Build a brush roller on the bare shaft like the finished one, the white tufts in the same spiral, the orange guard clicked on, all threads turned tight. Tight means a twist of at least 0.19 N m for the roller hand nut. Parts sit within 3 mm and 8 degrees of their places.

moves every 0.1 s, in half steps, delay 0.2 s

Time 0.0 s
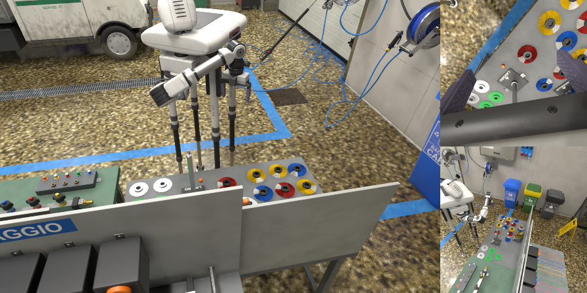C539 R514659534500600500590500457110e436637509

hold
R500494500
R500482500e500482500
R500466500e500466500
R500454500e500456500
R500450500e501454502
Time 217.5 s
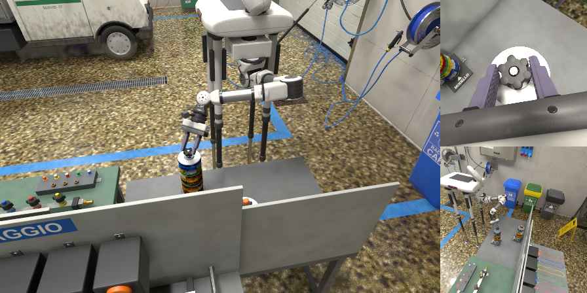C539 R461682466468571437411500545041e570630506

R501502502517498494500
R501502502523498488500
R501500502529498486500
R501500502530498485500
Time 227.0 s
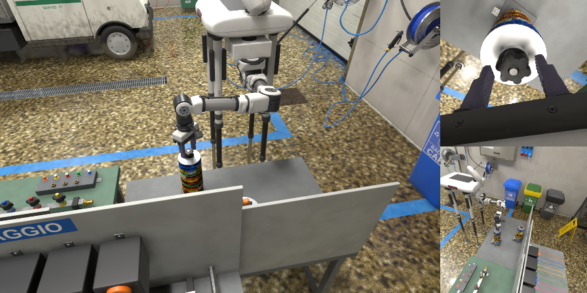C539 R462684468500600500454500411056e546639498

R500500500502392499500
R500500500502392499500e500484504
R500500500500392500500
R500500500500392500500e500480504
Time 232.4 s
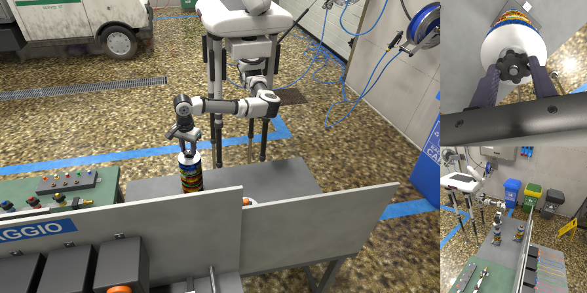C539 R462684468500600500415500553040e546645497

R500500500500524500500
hold
hold
hold
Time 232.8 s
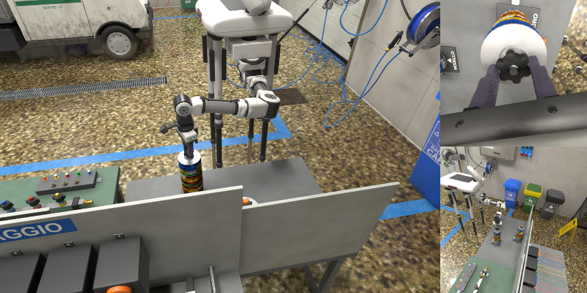C539 R462684468500600500450500587040e546646497

R500500500500492500500
R500500500500454500500
R500500500500414500500e500494500
R500500500500396500500
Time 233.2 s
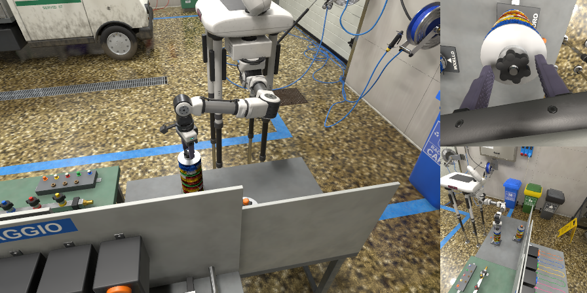C539 R462684468500600500450500586056e545646497

R500500500500392500500e503492501
R500500500500392500500
R500500500500392500500e501488502
R500500500502392499500
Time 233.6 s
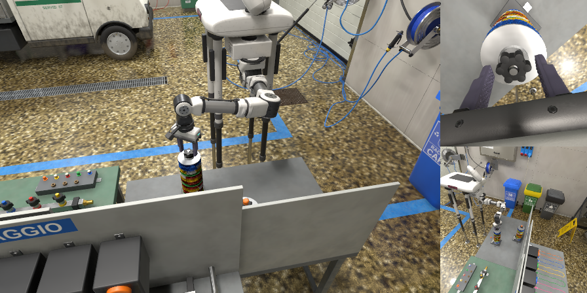C539 R461684468500600500405500532056e546645497

R500498500502392499500e501490502
R500500500500392500500
R500502500499392498500e501488502
R500502500500392500500
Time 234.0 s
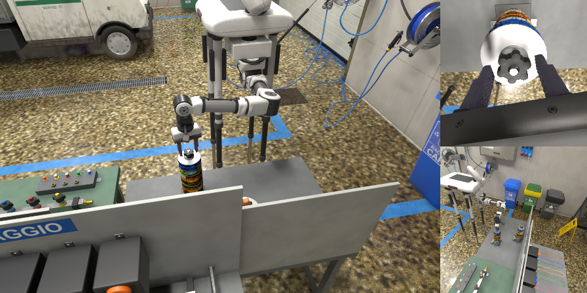C539 R461684468500600501411500454056e546643497

R500498500500392500500e501488502
R500498500502390499500
R500500500502390499500e499486503
R500502500500392500500
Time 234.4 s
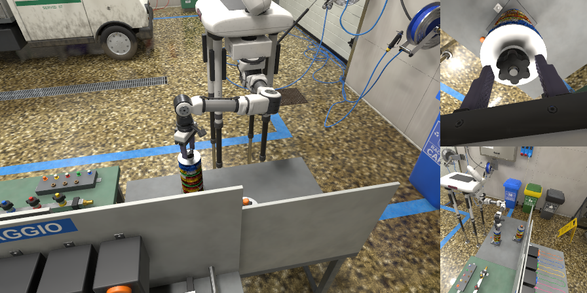C539 R462684468500600500472500404056e547641498

R500500500499392498500e502484504
R498498501500392500500
R498500501500392500500e499484503
R500500500502392499500
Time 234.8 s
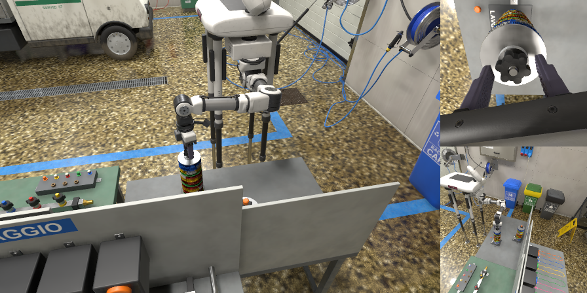C539 R462684468500600500541500409056e547638498

R500500500502392499500e500484504
R500500500500392500500
R502500499500392500500e502484504
R500500500500392500500
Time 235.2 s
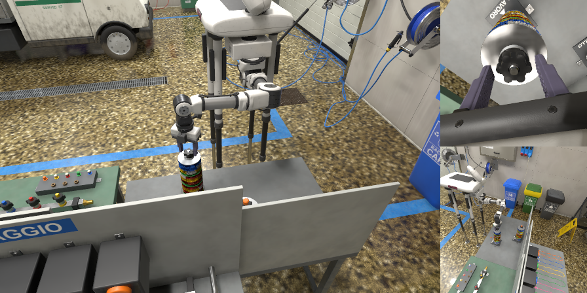C539 R461684468500600500597500476056e546635499

R500500500500392500500e498478505
R500500500502392499500
R500498500502398499500
R500500500500436500500e500486504
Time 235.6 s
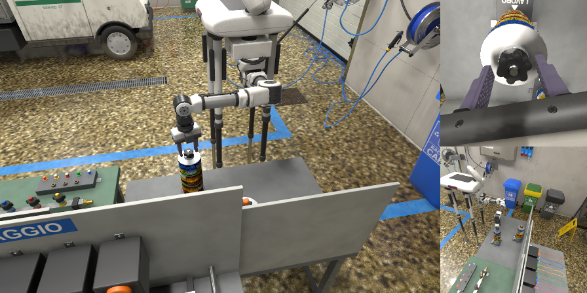C539 R461684468500600500590500544056e547631500

hold
R500500500500496500500
R500500500500500500460
R500500500500500500460
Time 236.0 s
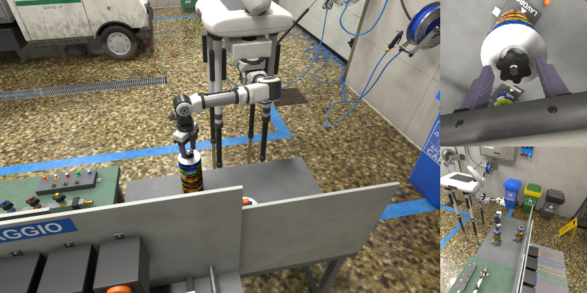C539 R461684468500600500550500587056e546629501

R500500500500500500460
hold
R500502500500502500460
R500502500500502500490
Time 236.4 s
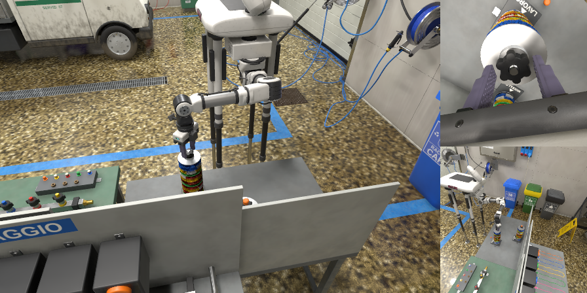C539 R461684468500600500549500587043e546629501

R500502500500500500490
R500502500500500500490
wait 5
R500502500500544500500
R500502500500590500500e500514496
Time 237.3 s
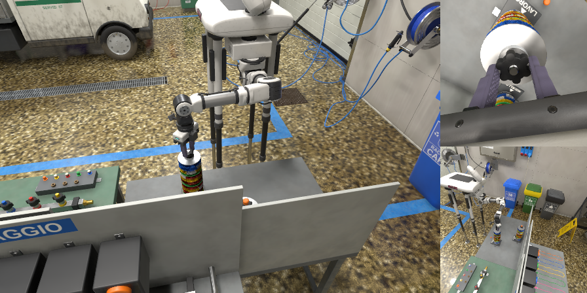C539 R461684468500600500550500587040e546629501

R500502500500608500500
R500502500500608500500
R500502500500608500500e503516496
R500500500501610502500
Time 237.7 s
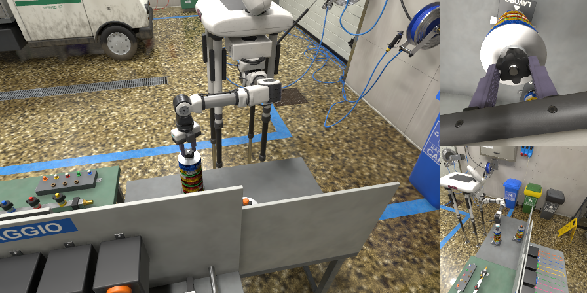C539 R461684468500600500586500550040e546631500

R500500500501610502500
R500500500501608502500e503518496
R500500500501608502500
R500500500501608502500e501514497
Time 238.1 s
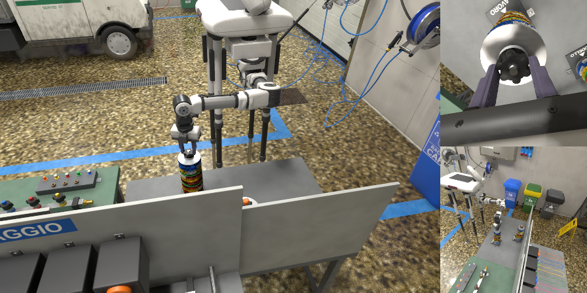C539 R462684468500600500598500482040e546636499

R500500500501608502500
R500500500501608502500e501512497
R500500500501608502500
R500500500501610502500e501514497
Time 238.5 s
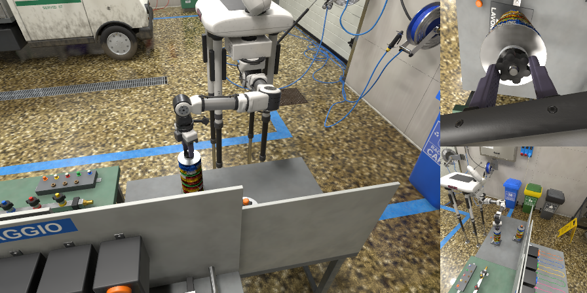C539 R462684468501600500556499417040e546639498

R500500500503610501500e499510498
R500500500503608501500
R500500500503608501500e499512498
R500500500503608501500
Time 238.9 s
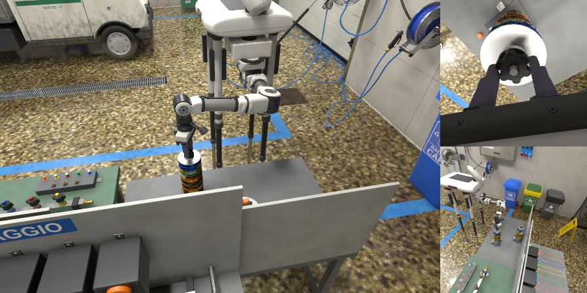C539 R462684468500600499468499405040e546641498

R500500500503608501500e497506499
R500500500503608501500
R500500500502610499500
R500500500502610499500e495506498
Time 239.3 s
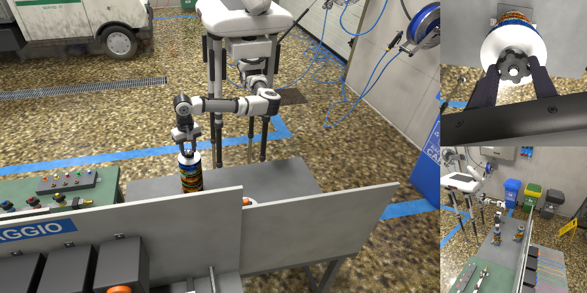C539 R462684468500600499410499457040e546643497

R500500500502608499500
R500500500502608499500e497504499
R500500500502608499500
R500500500500602500516
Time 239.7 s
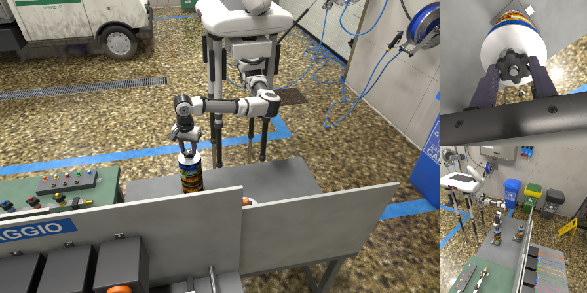C539 R462684468499600500406500535040e546645497

R500500500500564500500e497502499
R500500500502524499500
hold
hold
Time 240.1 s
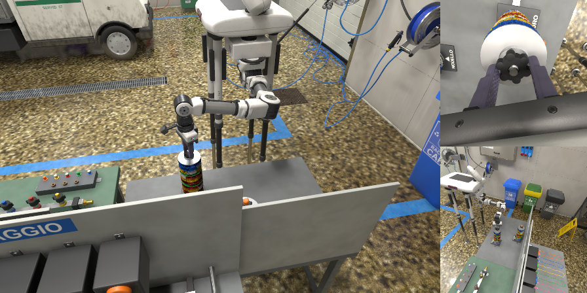C539 R462684468499600500447500585040e546647497

hold
R500500500500492500500
R500500500500456500500
R500500500499416498500e501492502
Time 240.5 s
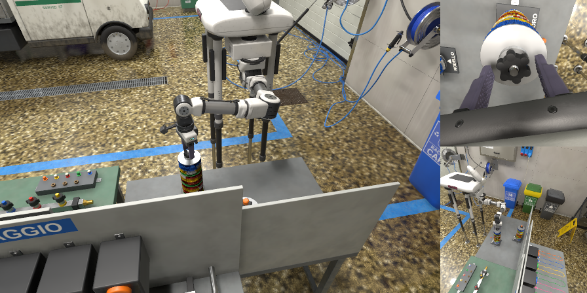C539 R462684468500600501450499587056e545646497

R500500500499396498500
R500500500500392500500e503494501
R500500500500390500500
R500500500500390500500e503492501
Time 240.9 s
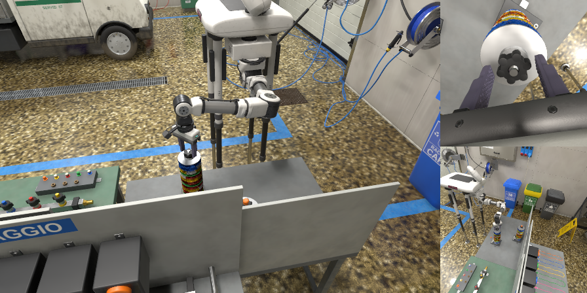C539 R461684468500600500414500551056e545645497

R500500500500392500500
R500500500500392500500e501486502
R500500500502392499500
R500500500502392499500e501488502
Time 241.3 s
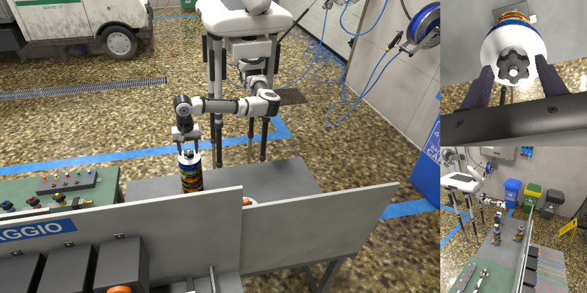C539 R462684468500600500404500473056e546644497

R500500500500392500500
R500500500499392498500e501490502
R500500500500392500500
R500500500500392500500e501488502
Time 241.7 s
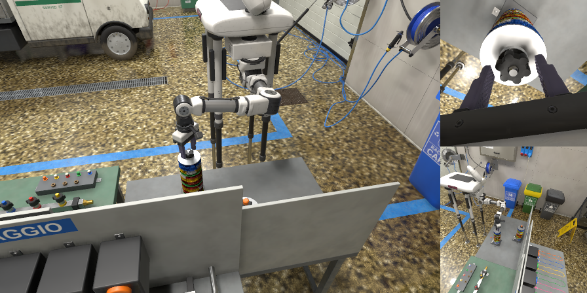C539 R461684468500600500444500417056e546642497

R500500500502392499500
R500500500502392499500e499484503
R498500501500392500500
R500500500500392500500e502484504
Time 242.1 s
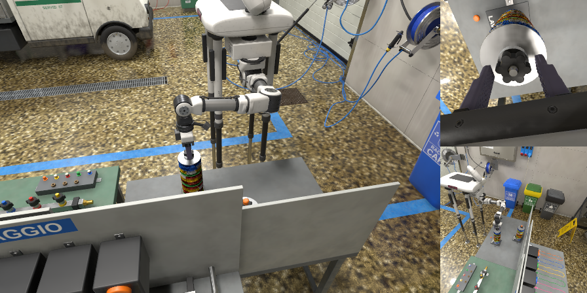C539 R462684468500600500531500405056e546640498

R500500500502392499500
R500500500502390499500e500482504
R500500500499390498500
R500500500499392498500
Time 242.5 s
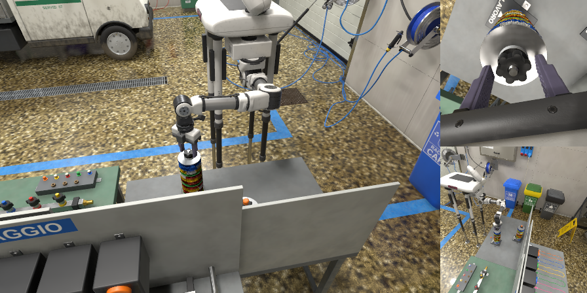C539 R461684468500600500590501456056e547637498

R501500502500392500500e502486504
R500500500500392500500
R500500500500392500500e501478506
R500500500500400500500
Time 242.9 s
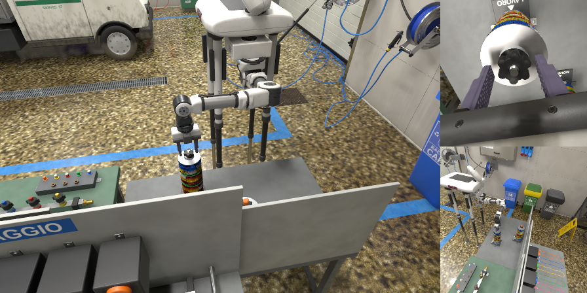C539 R461684468500600500594500535056e547633499

R500500500500436500500
R500500500
hold
R500500500500500500460
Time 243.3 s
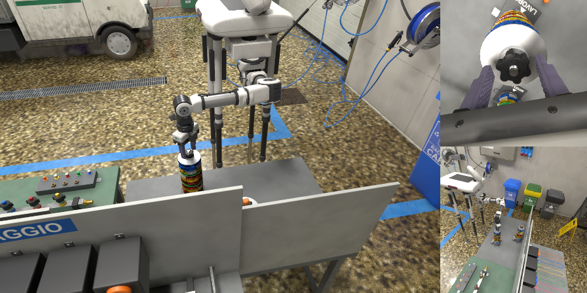C539 R461684468500600500552500586056e547630500

R500500500500500500460
R500500500500500500460
hold
R500500500500500500460
R500500500500500500490
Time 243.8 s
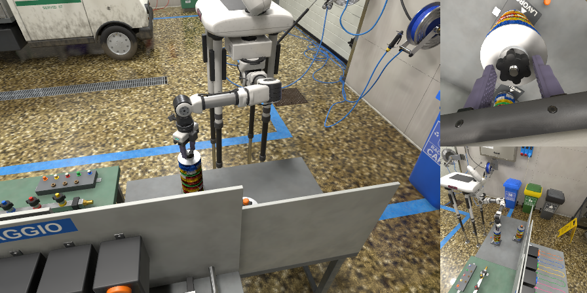C539 R461684468500600500550500587042e547630500

R500500500500500500490
R500500500500500500490
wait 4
R500500500500546500500e499504498
R500500500500590500500
R500500500500606500500e500518496
R500500500500608500500
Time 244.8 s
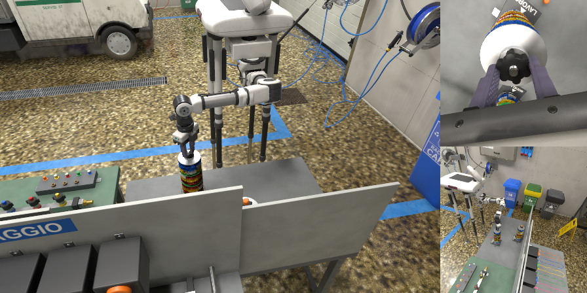C539 R461684468500600500561500580040e547630500

R500500500501610502500e500516496
R500500500501610502500
R500500500501608502500e501512497
R500500500501608502500
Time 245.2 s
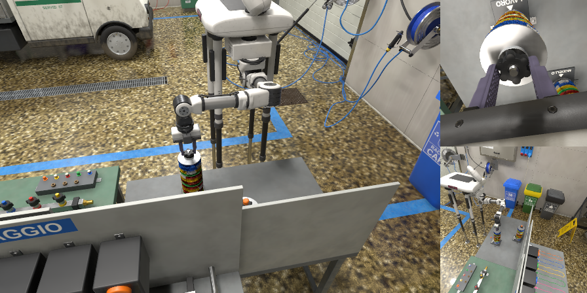C539 R461685468500600500598500522040e547634499

R500500500501608502500
R500500500501608502500e501514497
R500500500501610502500
R500500500501610502500e501512497
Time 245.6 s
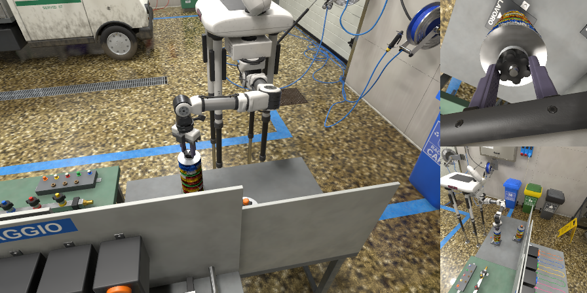C539 R462685468500600500583500445040e546638498

R500500500501608502500
R500500500501608502500e501514497
R500500500501610502500
R500500500503610501500e499512498
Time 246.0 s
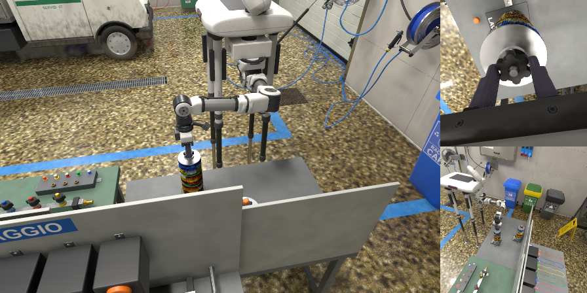C539 R462685468500600500518499402040e546640498

R500500500503608501500
R500500500503608501500e497506499
R500500500503608501500
R500500500503608501500e499510498
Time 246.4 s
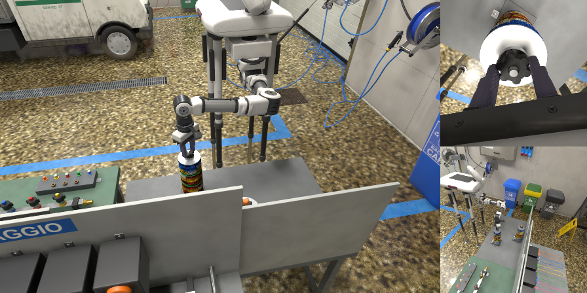C539 R462685468500600499433499426040e546643497

R500498500503608501500
R500498500502610499500e497506499
R500498500502610499500
R500498500502608499500e496502500
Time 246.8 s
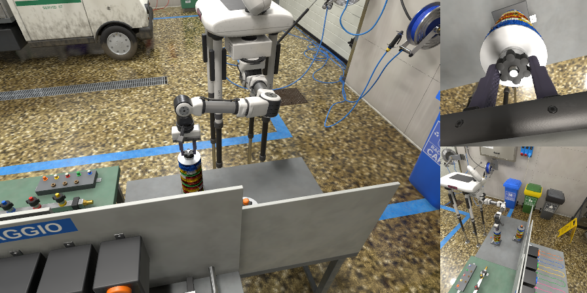C539 R462685468500600499401500486040e546645497

R500498500502608499500
R500500500500602500516e497504499
R500498500500564500500
R500498500502524499500
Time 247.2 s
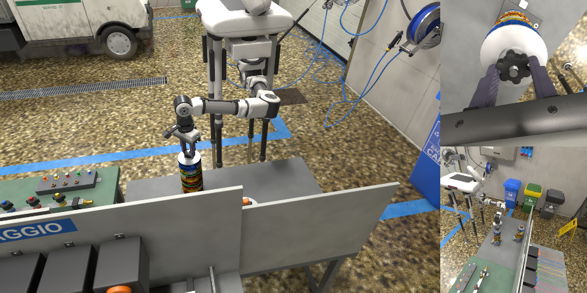C539 R462685468499600500422500562040e546646497

hold
hold
hold
R500502500500492500500
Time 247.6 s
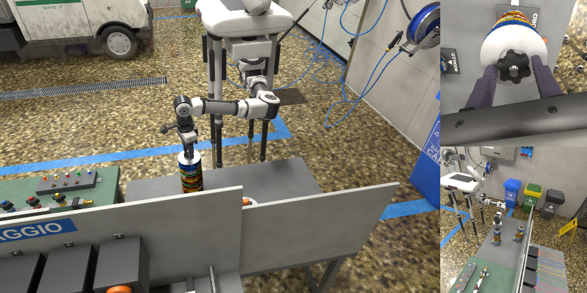C539 R462685468500600500451500587054e546647497

R500502500500456500500
R500500500500414500500e500494500
R500500500499396498500
R500500500499392498500e501488502
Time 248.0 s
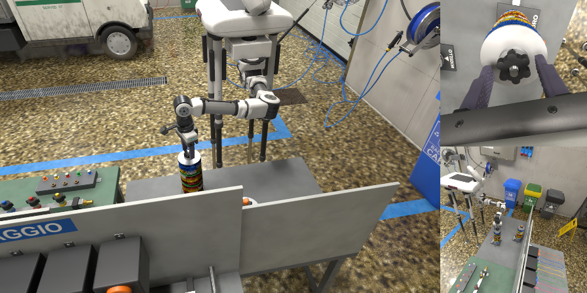C539 R461685468500600500440499580056e545647497

R500502500500392500500
R500500500500392500500e503494501
R500498500500392500500
R500498500500392500500e501486502
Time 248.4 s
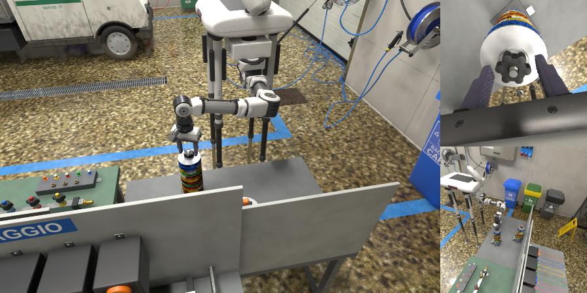C539 R461685468500600500401500514056e546645497

R500500500500392500500
R500500500502390499500
R500500500502390499500e501490502
R500500500500392500500
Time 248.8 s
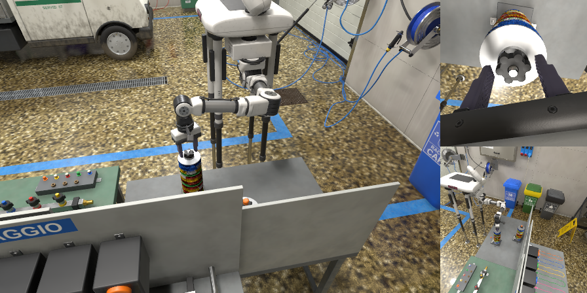C539 R461685468500600500415500447056e546643497

R501500502500392500500e504484503
R500500500500392500500
R500500500501392497500
R500500500502392499500e501490502
